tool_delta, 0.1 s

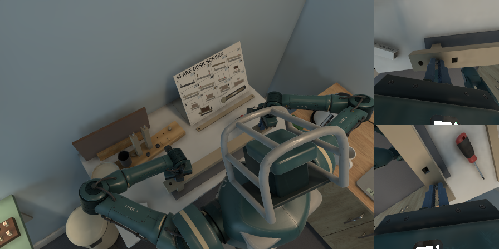R 357 1082 635, 0 100 0, -25 0 97, 9. L -38 1082 379, 0 100 0, 97 0 24, 10. Base. Camera 1220, 0 86 51, 100 0 0

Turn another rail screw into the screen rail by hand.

R501501500500500499491 L500500500500500549490
